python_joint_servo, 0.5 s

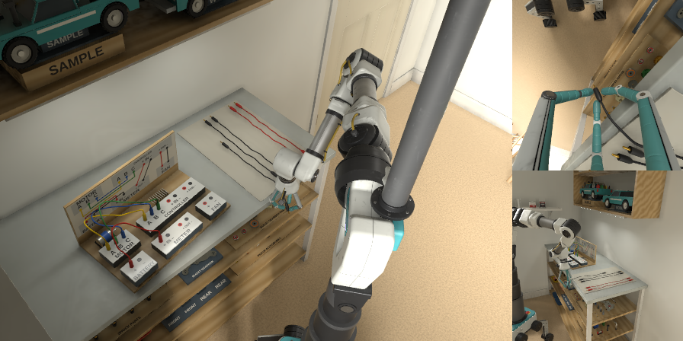R joints 55 91 -118 137 33 -64 103, 195 -440 756, -7 -19 -98, 81 -58 6, 20, tips 0 -16 199, 14 6 197, -15 7 198. Torso joints 417. Base. Camera 180 654 2107, 9 -67 -73, -98 -17 4
arm.servo_j([0.965, 1.592, -2.066, 2.396, 0.576, -1.116, 1.800])
arm.gripper.move(0.020)
arm.move_thumb(0.000, -0.016, 0.199)
arm.move_index(0.014, 0.006, 0.197)
arm.move_middle(-0.015, 0.007, 0.198)
torso.move(0.417)
base.move(0.000, 0.000, 0.000)

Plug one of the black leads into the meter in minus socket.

arm.servo_j([0.974, 1.539, -2.051, 2.391, 0.623, -1.212, 1.814])
arm.gripper.move(0.032)
arm.move_thumb(0.000, -0.022, 0.200)
arm.move_index(0.019, 0.011, 0.200)
arm.move_middle(-0.019, 0.011, 0.200)
